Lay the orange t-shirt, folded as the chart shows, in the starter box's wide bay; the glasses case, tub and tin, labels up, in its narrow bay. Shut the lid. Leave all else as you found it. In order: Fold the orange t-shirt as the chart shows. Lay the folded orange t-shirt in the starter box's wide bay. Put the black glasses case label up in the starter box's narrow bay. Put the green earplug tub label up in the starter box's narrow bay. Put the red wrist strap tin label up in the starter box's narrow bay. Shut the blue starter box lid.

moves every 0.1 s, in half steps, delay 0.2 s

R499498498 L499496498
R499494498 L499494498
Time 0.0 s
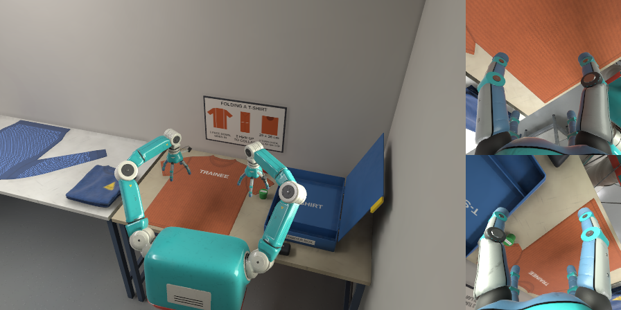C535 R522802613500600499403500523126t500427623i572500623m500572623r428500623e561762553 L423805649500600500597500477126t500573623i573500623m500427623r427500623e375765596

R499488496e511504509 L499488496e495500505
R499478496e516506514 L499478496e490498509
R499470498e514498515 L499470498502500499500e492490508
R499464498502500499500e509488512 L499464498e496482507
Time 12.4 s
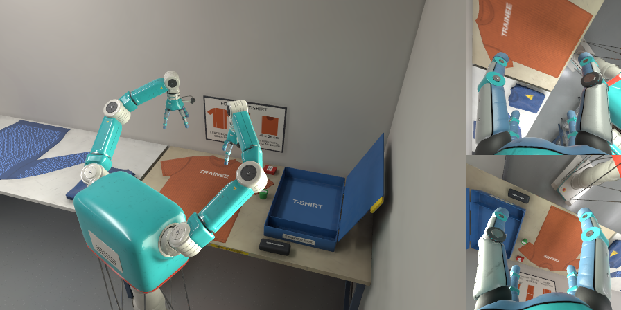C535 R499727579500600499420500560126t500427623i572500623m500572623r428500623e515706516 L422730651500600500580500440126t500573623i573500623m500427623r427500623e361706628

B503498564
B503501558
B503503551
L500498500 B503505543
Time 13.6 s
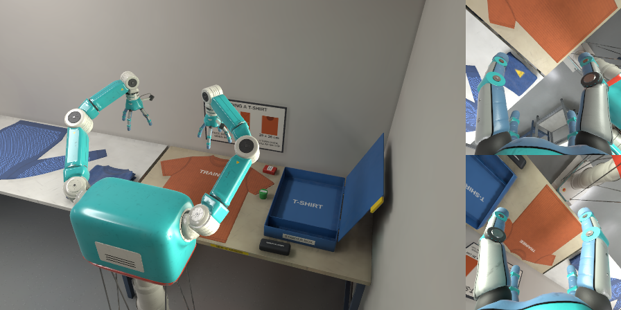C535 R477727607500600499405500531126t500427623i572500623m500572623r428500623e512706552 L381730651500600500595500468126t500573623i573500623m500427623r427500623e330706609

hold
hold
hold
B500500500 E500502
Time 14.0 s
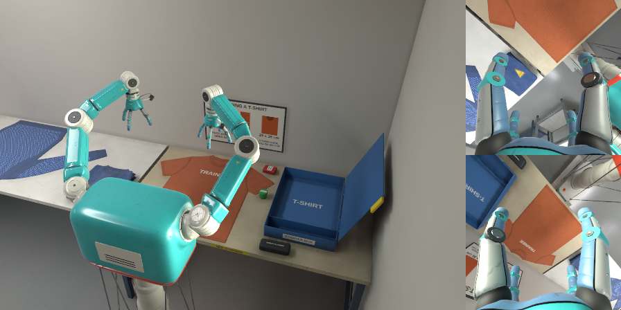C535 R477727607500600499405500531126t500427623i572500623m500572623r428500623e512706552 L381730651500600500595500468126t500573623i573500623m500427623r427500623e330706609

E500518
E500546
E500572
E500582
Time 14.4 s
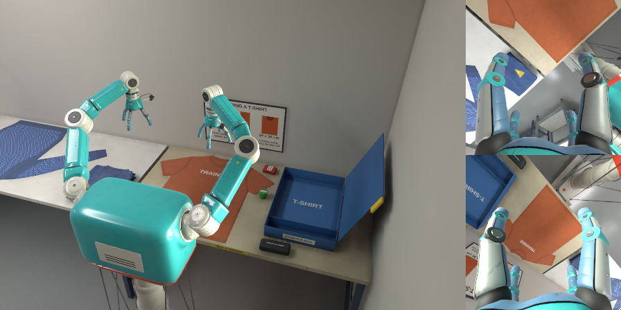C535 R477727607500600499405500531126t500427623i572500623m500572623r428500623e512706552 L381730651500600500595500468126t500573623i573500623m500427623r427500623e330706609

E500569
hold
hold
hold
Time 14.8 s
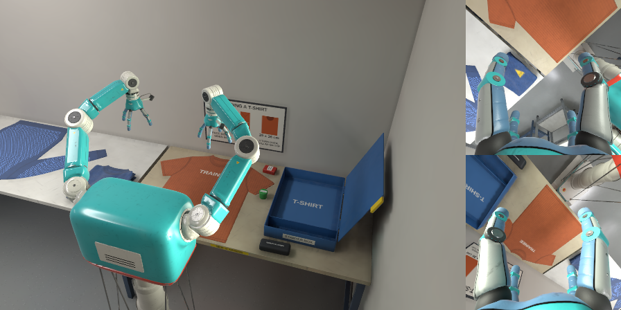C535 R477727607500600499405500531126t500427623i572500623m500572623r428500623e512706552 L381730651500600500595500468126t500573623i573500623m500427623r427500623e330706609

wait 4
Li501500500r499500500
Li506500497r494500497
Li512500494r488500494
Li515500491r485500491
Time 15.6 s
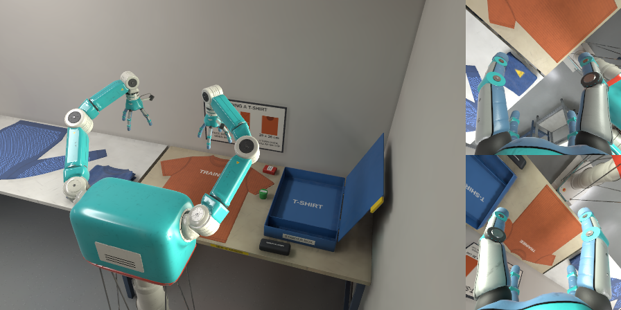C535 R477727607500600499405500531126t500427623i572500623m500572623r428500623e512706552 L381730651500600500595500468126t500573623i574500623m500427623r426500623e330706609

Li514500491r486500491
Li512500491r488500491
hold
Li506500496r494500496
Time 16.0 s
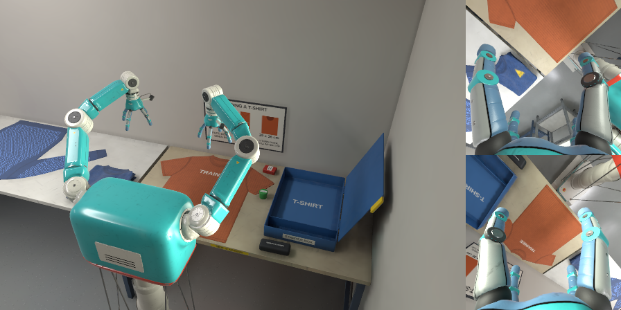C535 R477727607500600499405500531126t500427623i572500623m500572623r428500623e512706552 L381730651500600500595500468126t500573623i590500613m500427623r410500613e330706609

hold
Ri501500500r499500500
Ri506500497r494500497
Ri512500494r488500494
Ri515500491r485500491
